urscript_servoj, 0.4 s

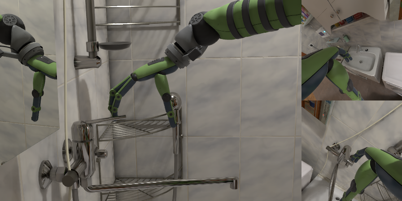R joints -22 -27 -94 79 7 44 -57, 87 -904 300, 13 -11 -99, 75 -63 17, 118, tips 15 -28 141, 23 110 144, 6 110 144. L joints -57 16 3 88 -44 76 64, 431 -88 484, 0 0 -100, -100 0 0, 118, tips 15 27 141, 23 -110 144, 6 -110 144. Torso joints 494. Camera 644 -185 531, -61 -76 -20, -77 63 -3
servoj([-0.3788, -0.4748, -1.6492, 1.3863, 0.1214, 0.7713, -0.9971]) # right
rq_move(0) # right
set_thumb([0.015, -0.028, 0.141]) # right
set_index([0.023, 0.110, 0.144]) # right
set_middle([0.006, 0.110, 0.144]) # right
servoj([-0.9906, 0.2751, 0.0546, 1.5387, -0.7603, 1.3266, 1.1168]) # left
rq_move(0) # left
set_thumb([0.015, 0.027, 0.141]) # left
set_index([0.023, -0.110, 0.144]) # left
set_middle([0.006, -0.110, 0.144]) # left
set_torso([0.494])

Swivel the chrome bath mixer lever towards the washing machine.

servoj([-0.1636, -0.4044, -1.4798, 1.5715, 0.1937, 0.6432, -0.9735]) # right
